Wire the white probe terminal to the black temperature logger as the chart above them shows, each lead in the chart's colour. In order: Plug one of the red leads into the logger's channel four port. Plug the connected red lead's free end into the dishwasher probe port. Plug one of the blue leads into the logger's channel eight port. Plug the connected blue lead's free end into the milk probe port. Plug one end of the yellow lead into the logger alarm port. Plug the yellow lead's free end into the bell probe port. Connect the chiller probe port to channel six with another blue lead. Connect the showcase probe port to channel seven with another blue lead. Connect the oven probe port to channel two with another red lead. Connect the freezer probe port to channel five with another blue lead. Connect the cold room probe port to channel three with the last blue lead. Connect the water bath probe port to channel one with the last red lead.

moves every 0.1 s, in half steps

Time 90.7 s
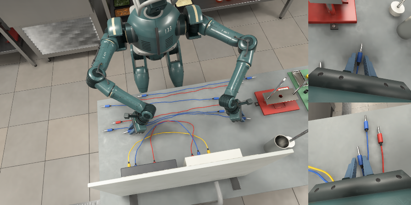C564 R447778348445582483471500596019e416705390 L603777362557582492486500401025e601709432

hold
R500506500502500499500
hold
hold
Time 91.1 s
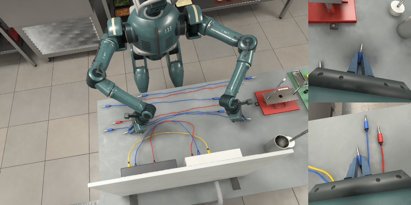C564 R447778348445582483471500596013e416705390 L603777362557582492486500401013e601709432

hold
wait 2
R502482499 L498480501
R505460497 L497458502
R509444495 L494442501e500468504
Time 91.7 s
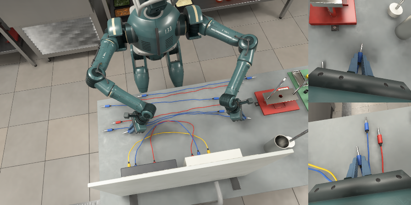C564 R447774347445582483471500596012e415703390 L603773362557582492486501401013e601708432

R507448496 L494448501
R505468497 L496468500
hold
hold
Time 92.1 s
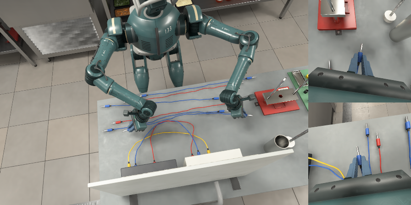C564 R448767347445582483471500596012e416700391 L602766362557582492486501401013e601704433

R500500500
L498500497
R503498494500490500500 L482496490500508500500
R507494484500480500500 L464494482500516500500
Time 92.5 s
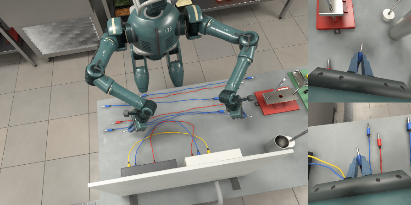C564 R449766346446582481466500594012e416700391 L599766361556582490482501402013e601703432

R511492475500470500500 L445490474500524500500
R515492470500464500500 L434488467500530500500
R517490469498462501500 L428486464498532501500
R517490469498462501500 L428486464499532503500
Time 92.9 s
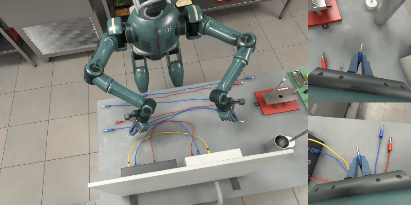C564 R452764340452581467444500583012e415698391 L586763354553582479462500407013e597702429

R517490469500462500500e493486504 L427488466501532502500
R515490470500460500500 L427488466500532500500
R518490471500460500500 L427488466500532500500
R518492471500460500500 L426488465501534502500
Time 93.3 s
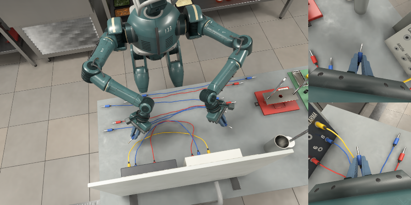C564 R456762334463581455423500563012e413696392 L570760347546582467441501419013e591701424

R518490471500462500500 L428488464501532502500
R518490471500462500500 L427488466498532501500
R519490473500462500500 L427486466498532501500
R519490473500462500500 L427486466501532502500
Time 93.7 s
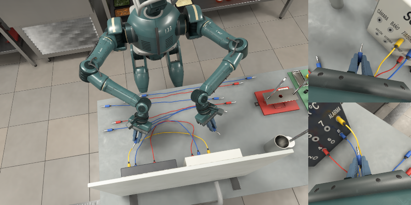C564 R460760328477581447408499539012e410695393 L555758340537583457424500435013e585700419

R519490473499460498500 L426486465501532502500
R518490471499460498500 L424488466500532500500
R519492473500460500500 L424486466500534500500
R519494470500462500500 L427488466501534502500
